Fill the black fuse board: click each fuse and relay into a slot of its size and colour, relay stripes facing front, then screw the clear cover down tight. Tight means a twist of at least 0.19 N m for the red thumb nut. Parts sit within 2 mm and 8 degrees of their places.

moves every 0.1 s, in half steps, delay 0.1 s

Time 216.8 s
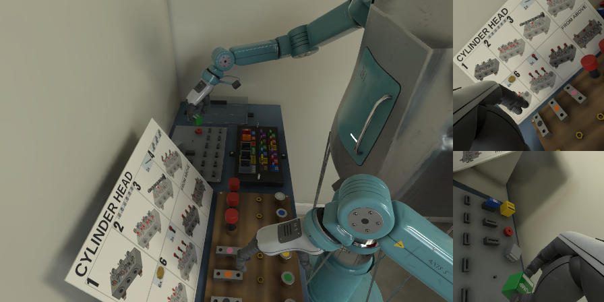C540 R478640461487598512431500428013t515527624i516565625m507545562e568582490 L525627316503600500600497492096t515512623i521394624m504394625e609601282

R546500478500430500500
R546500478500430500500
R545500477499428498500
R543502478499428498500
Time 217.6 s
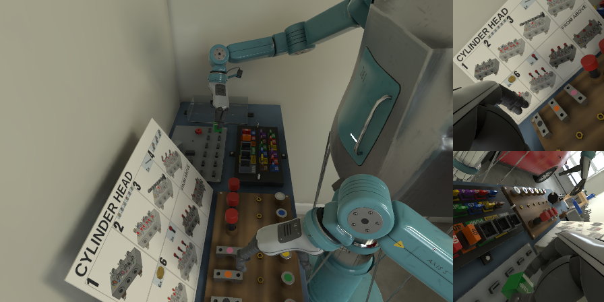C540 R497640451483598495528500404013t515527624i516565625m507545562e562580487 L525627316503600500600497492096t515512623i521394624m504394625e609601282

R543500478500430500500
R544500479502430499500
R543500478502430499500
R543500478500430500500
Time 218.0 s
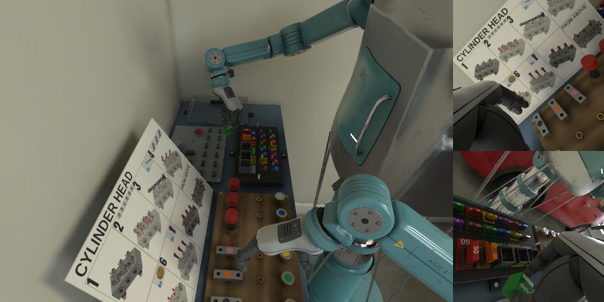C540 R506640446487598488568500426013t515527624i516565625m507545562e559580485 L525627316503600500600497492096t515512623i521394624m504394625e609601282

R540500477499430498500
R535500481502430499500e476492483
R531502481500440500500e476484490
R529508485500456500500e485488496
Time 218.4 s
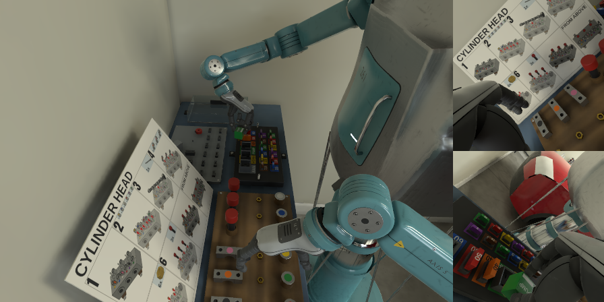C540 R515640442495598483595500470013t515527624i516565625m507545562e555579481 L525627316503600500600497492096t515512623i521394624m504394625e609601282

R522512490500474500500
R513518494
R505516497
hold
